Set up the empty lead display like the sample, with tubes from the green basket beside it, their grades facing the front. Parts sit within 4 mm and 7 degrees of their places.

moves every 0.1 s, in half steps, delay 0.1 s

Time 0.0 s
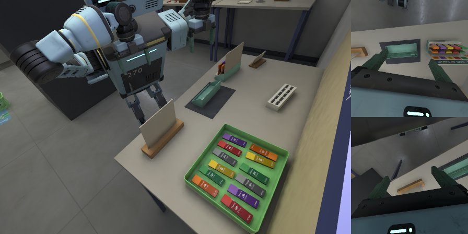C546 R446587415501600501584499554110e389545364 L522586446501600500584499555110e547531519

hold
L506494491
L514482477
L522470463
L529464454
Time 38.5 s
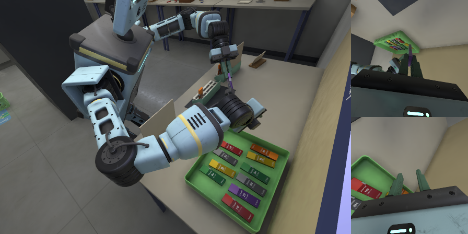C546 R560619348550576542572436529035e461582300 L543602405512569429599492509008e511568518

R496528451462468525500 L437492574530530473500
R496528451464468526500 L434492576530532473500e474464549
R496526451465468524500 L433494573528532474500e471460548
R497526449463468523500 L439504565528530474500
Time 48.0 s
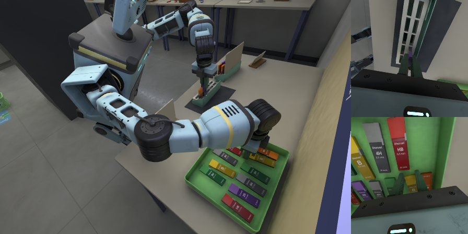C546 R552644330501600500555499584029e477582313 L522626419501600500579499439008e511560495

hold
hold
R497500495
R494500492
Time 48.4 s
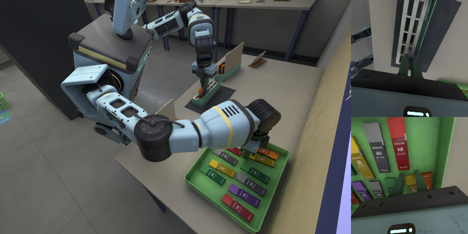C546 R551644330500600500554500584028e476582313 L522626419501600500579499439008e511560495

R494498490
R494500490
R496500493
R499502498500500500510
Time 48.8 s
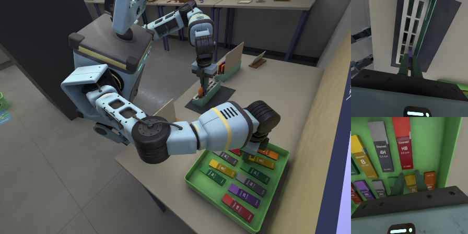C546 R550644328500600500555500584028e475582311 L522626419501600500579499439008e511560495

R500500500500500500508
hold
R500500500
R502500499
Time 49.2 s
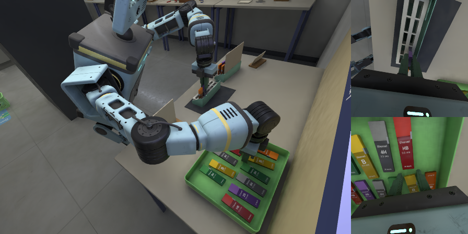C546 R550644328500600500555500584036e475582311 L522626419501600500579499439008e511560495

R515500491
R529500483
R537502477
R537502477
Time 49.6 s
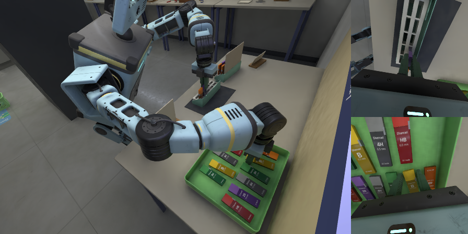C546 R555644325500600500555500584036e479583315 L522626419501600500579499439008e511560495

R525500484
R515500491
R505500495
hold
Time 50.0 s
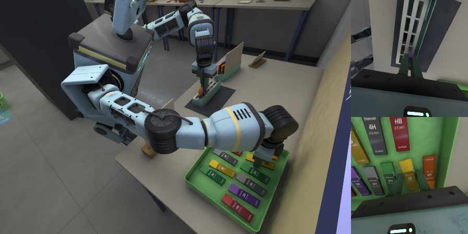C546 R559644322500600500554500584036e482584319 L522626419501600500579499439008e511560495

hold
R500500500500500500493
hold
R500500500500500500493
R500500500500500500493
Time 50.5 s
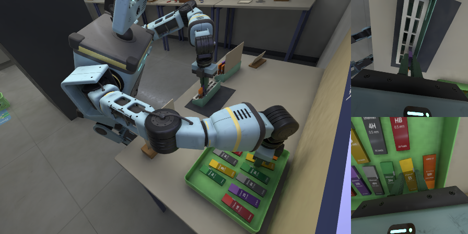C546 R559644322500600500554500584029e482584319 L522626419501600500579499439008e511560495

hold
R500500500500500500493
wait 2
L501500498500500500505
hold
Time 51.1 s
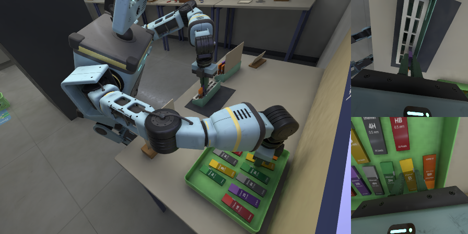C546 R559644322500600500554500584028e482584319 L523626419501600500579499439012e511560494

L500500500
hold
R502480501502502499500 L503486497498498501500e496486501
R503444503508508494500 L509456488493492504500
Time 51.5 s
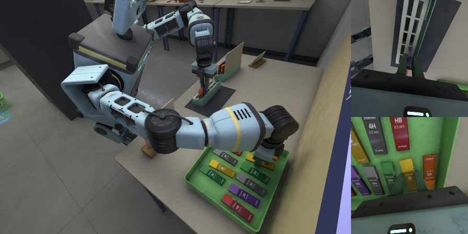C546 R560641322501600502556498583028e482583319 L523623418501600499580499440013e511559494

R503422511518516486500 L519446474483480508500
R504422524530526481500 L532464459472468513500
R506438541537532477500 L541480449463460515500
R506458555538534473500 L545484446460458516500
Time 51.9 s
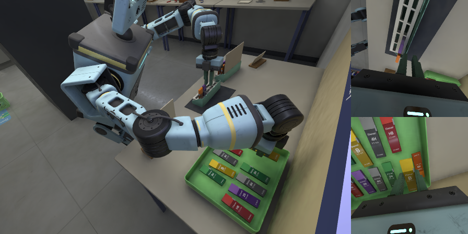C546 R561626329519596522568471567028e475579311 L530616409495597476592496462013e512561496

R506472564540534473500e446508455 L545482446460458516505
R505474566540534473500 L546480444460458516500
R507472566540534473500 L547480446460458516500
R506476564540534473500 L549482449462458517500
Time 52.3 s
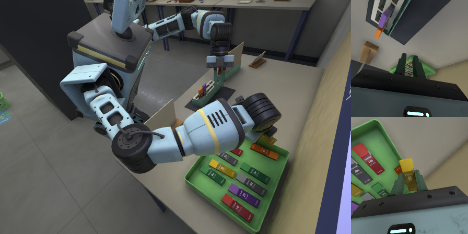C546 R562621341541583538573445540028e464582303 L539612399495587451599500489018e513568498

R506474562538534473500 L549478447460456516500e506522502
R507474560538534473500e463514478 L549478447460458516500
R506474555538532475500 L546478452463460515500
R507470552535530476500 L545476456465462514500
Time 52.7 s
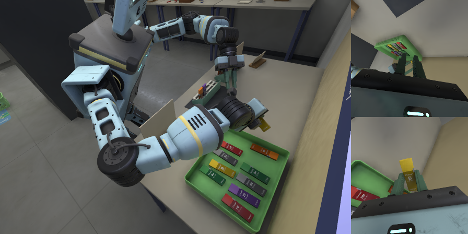C546 R563614355569557545564423499028e456585298 L551607387506567426596515522018e514572497

R504482547533528478500e489524495 L542486459469466515500
R503478542530526479500e492540498 L541484461470468513500
R502478540528526481500e499554504 L539486461470468511500
R502482530523520485500e502546507 L534494459477474510500
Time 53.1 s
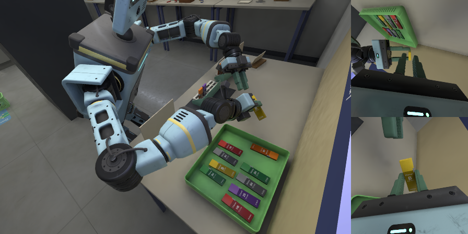C546 R563610364582539542551418474028e455592297 L559604380519552417588529537018e514576494

R503492513 L524508457486486505500
R502496501503502497500 L515514460496494501500
L509512475
R501500498 L504504493500500500493
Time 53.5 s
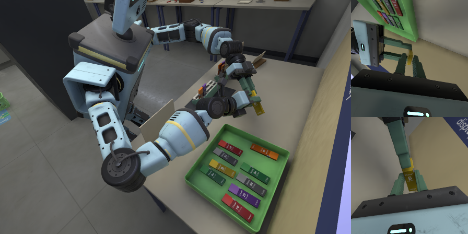C546 R564609366585533540547418468028e455595298 L563606372523547415585533542018e514579487

L500502500
L500500500500500500495
L500500500
L500500500500500500497
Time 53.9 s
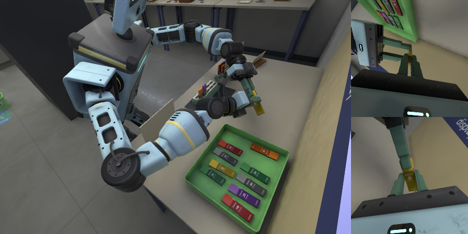C546 R564609366585533540547418468028e455595298 L563606372523547415585534541009e514579486

hold
R500500500500500500510
hold
hold
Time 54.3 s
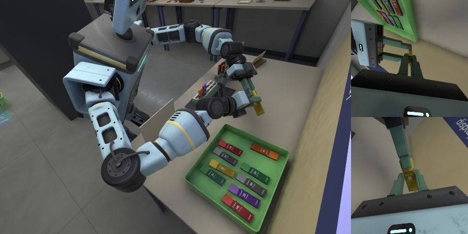C546 R564609366585533540547418468038e455595298 L563606372523547415585534541008e514579486

hold
R493498496 L504502501
R482494491 L511504505
R473498485492496506497 L503502521505504495500
R474512481479484517500 L483496549514514487500
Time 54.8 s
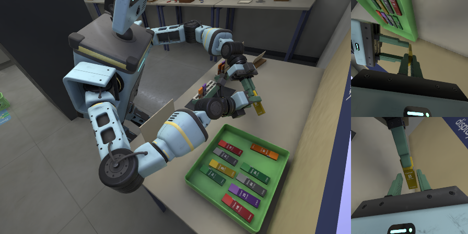C546 R561608364585534540548418469037e452594296 L564607373523548415585533541008e514580488

R475524477471476523500 L466492572520522480500
R474530472466472526500 L457490584523528477500e497466580
R471534469461468531500 L452488589526530474500
R469532469461466531500 L449488590528530474500
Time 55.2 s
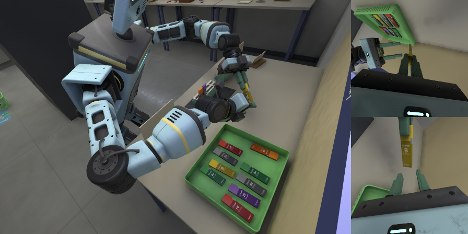C546 R555614357567561543567426502035e452586295 L555604391516559421596511527008e514573504

R469532469461466531500 L447490589528530474500
R470530465461466531500 L447490589528532474500
R469530463461466531500 L445490589528532474500e476464568
R469530461461468531500 L443490588530532475500
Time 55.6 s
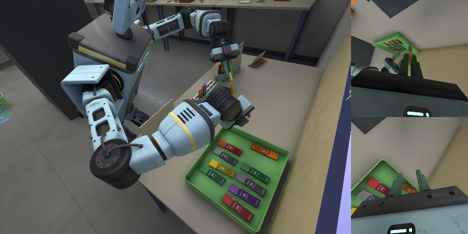C546 R549620351543582537576445534035e457583298 L546602408512570430599491508008e510567520

R467530460460468533500e537478522 L441490588530532475500
R469524461461468531500 L442488586528530474500
R472526459461470529500 L444496585528530474500
R473528460463472530500 L446506579528530474500
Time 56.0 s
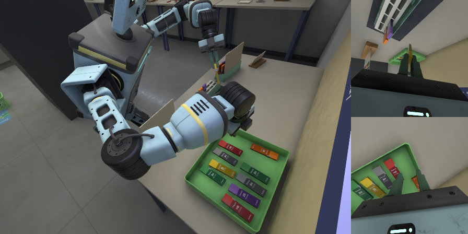C546 R542626342516597518573477564035e464580303 L533600426513581443595473483008e503560533

R478518465469474525500 L452516562527530476500
R486510482482484514500 L470538527524526480500
R496504493493496504500 L489558495519520484500
L497562481514516487500e518506472
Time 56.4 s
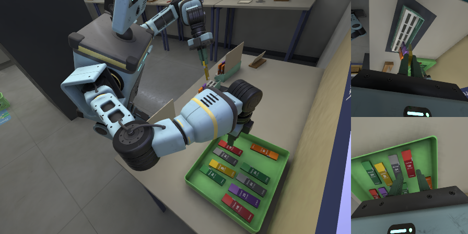C546 R538629337500600500564500577035e468579305 L525606436517588455583463459008e502560535

L498552485511512490500e513500474
L498528491506506493500e509502484
Le503502495
L500500500
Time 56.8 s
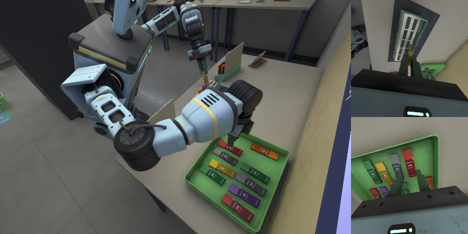C546 R538630337500600500564500577035e468579305 L525615433520589460578461451008e504560531

hold
hold
hold
hold
R501532502 L499508502502500501500
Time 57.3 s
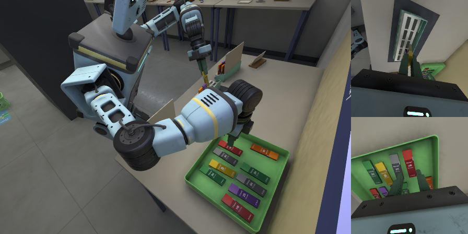C546 R538630337500600500564500576035e468579305 L525615433520589460578461451008e504560531

R503562505 L501516502
R503570503 L502518501
R501556502 L499514502
R499534502 L497508503
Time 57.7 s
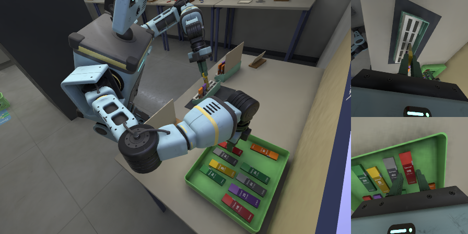C546 R539643337500600500564500576035e469584306 L525618434519590461578462450008e504562531

R500514500 L499500504502500501500
L505498495514502508500
R500502500500500500493 L512500485527504515500
L513504474533506517500
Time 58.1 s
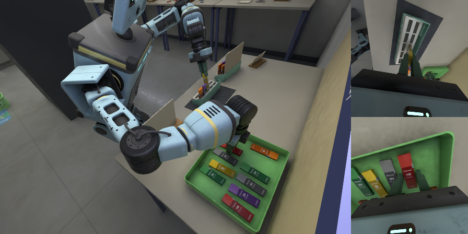C546 R539644337500600500564500576029e469585306 L526618432511595472579475445008e506560525

R500502500500500500493 L512510472535506516500
R500500500 L509520475534502511500e516488407
R500500500500500500493 L508528479531502508500e511492414
L504528486524502504500
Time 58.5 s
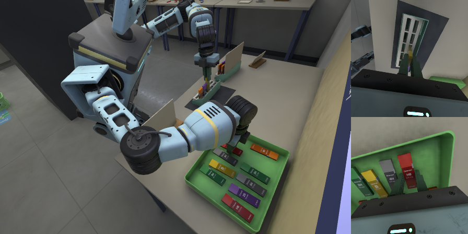C546 R539644337500600500564500576028e469585306 L528622427503600494579494439008e510558505

L502522492514500502500
L501512496506500500500
L501504498
hold
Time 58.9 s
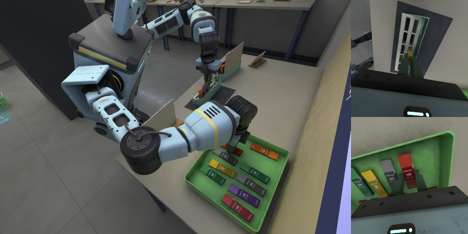C546 R539644337500600500564500576028e469585306 L528625426502600501579499439008e511559500

hold
L500500500500500500505
hold
hold
hold
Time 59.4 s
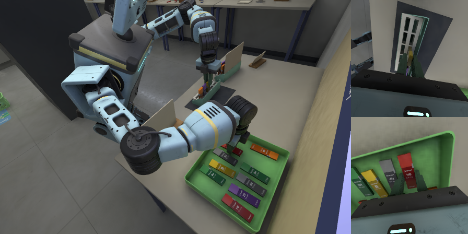C546 R539644337500600500564500576028e469585306 L528625426502600501579499439013e511559500

R500482500503502497500 L503486495498496501500
R501448502508506494500e486476490 L507458488491490504500
R506424508518514488500 L516448471481480507500
R514422518528522479500 L526462455472468513500
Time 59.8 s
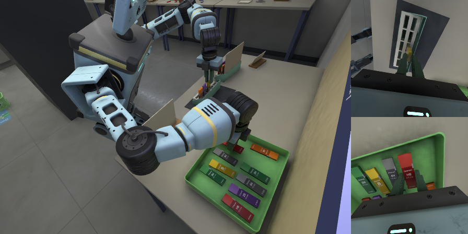C546 R540633339508599509570488571028e466581304 L531617422498600491585496448013e511557501

R522438527534528474500 L534480443464460517500
R530456535536530472500 L537482439460458516500
R534470542537530470500 L537480439460458516505e508526502
R536472545537530470500 L539480440460458516500e505524505
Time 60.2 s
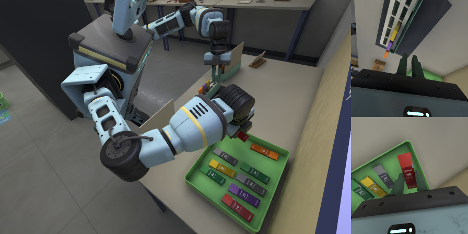C546 R546623347533590530577456547028e459582299 L539613409494592461598497478018e512563501

R536472543539530471500 L539478440460458516500e506524500
R537474541539530471500 L539478440460458516500
R537472541537530470500 L541476440460458516500
R537470541537530470500 L540478442460458516500
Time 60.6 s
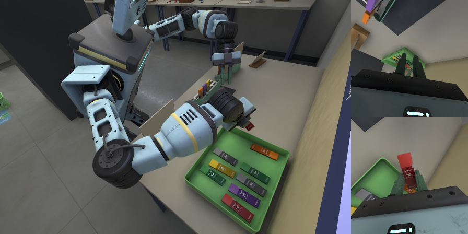C546 R553618355555572542573434518028e455586297 L546609398499579438600506505018e513569501

R535470538537532470500 L542478445460458516500
R536470535537532470500 L544476445460458516500e502514492
R534470534537530470500 L544476445460458516500
R531470533534528472500 L544478445463460515500
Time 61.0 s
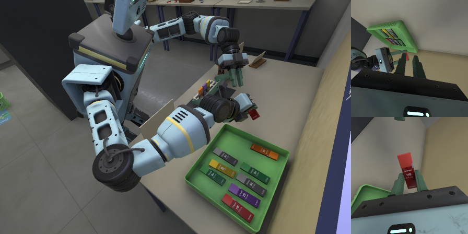C546 R562611363580543542555419479028e454590297 L557603384515555418590526535018e514573499

R522478525526520480500 L537490448472470511500
R512488509513510491500 L524506450484484506500
L515516460493492502500
L508512477
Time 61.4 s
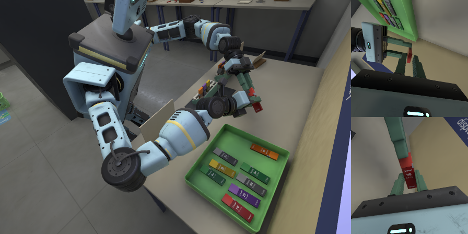C546 R564609366585534540548418468028e455595298 L562604376523547415585534541018e514576491

L504504493501500498493
L501500498
hold
L500500500500500500496
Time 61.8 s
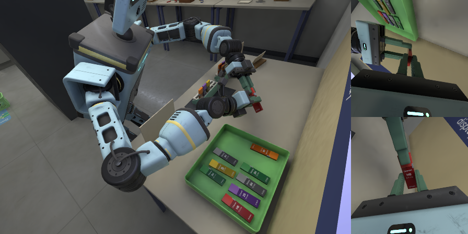C546 R564609366585534540548418468028e455595298 L562605374523547415585533541009e514577489

hold
L499502502500500500497
R500500500500500500510
L500500500
hold
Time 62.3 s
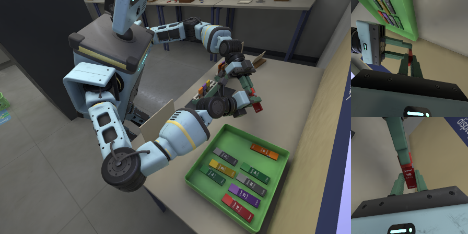C546 R564609366585534540548418469038e455595298 L562605375523547415585533541008e514577490

hold
R492498498 L504502501
R480492490 L511504505
R476498481495496505497 L507504520503504497500
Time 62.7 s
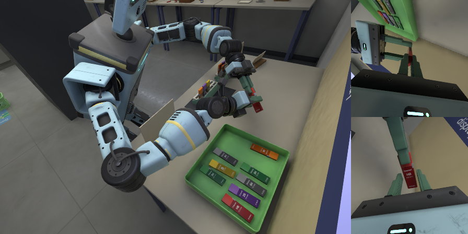C546 R563608365585534540548418469038e453594297 L563605375523547415585533541008e514578489

R484512469484488512500e481458487 L491498541511510490500
R492522459476482519500 L481494555514516485500
R495522449471478523500 L476492566517520482500e500476556
R492530444468474527500 L470494573522522481500e496476561
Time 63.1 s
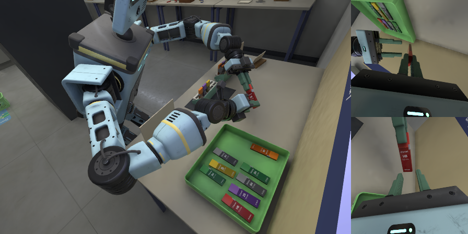C546 R560612356575550542560421487035e451587295 L560604386519553417591521535008e514575499

R489530439465470530500 L466492580522524479500e493476566
R490530435463468531500 L463490583522526479500e488472569
R489532431463468531500 L462492587525528478500
R489534431463468531500 L461492585525528478500
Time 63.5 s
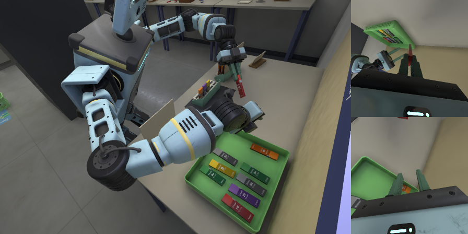C546 R558618342552576539575438522035e456583297 L552602404514564425598501519008e512569514

R489534427463468531500 L461494585525526478500
R489530425461468531500 L461492585525526476500
R490530423460470533500 L459494584527528476500e472472557
R491528423461470531500 L457492582527528478500e469470556
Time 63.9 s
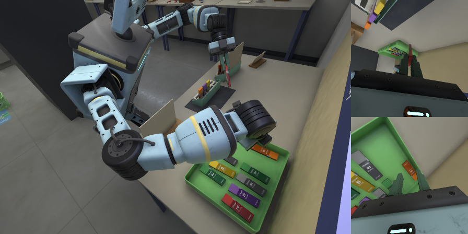C546 R555625325524594524578467553035e466580304 L543601422512575435598482497008e507565528

R491528425461470529500 L455494583525528478500e469480554
R492524428464472528500 L455492583525526478500e467484555
R494518447472480521500 L460500574525526478500e469486548
R497510472484490512500 L464518559525526478500e477492533
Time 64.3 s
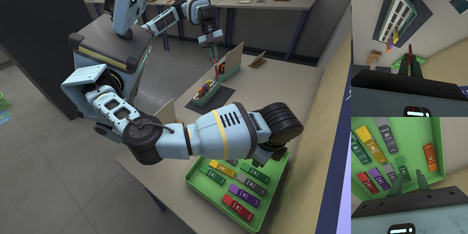C546 R554630312503600505570494572035e475578312 L535600437514583446593470477008e499561539

L472534534522524481500e490498514
R502500499498500499500 L488546507519518484500e503498495
L497554489514514487500
L498554483511514489500
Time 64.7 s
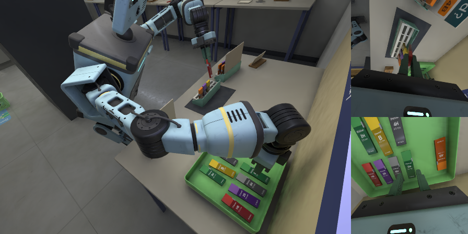C546 R553630310500600500568500573035e476578313 L530609442518589457582462456008e499561539

R500500500 L499542489508510492500
L500520494
hold
L500500500500500500500
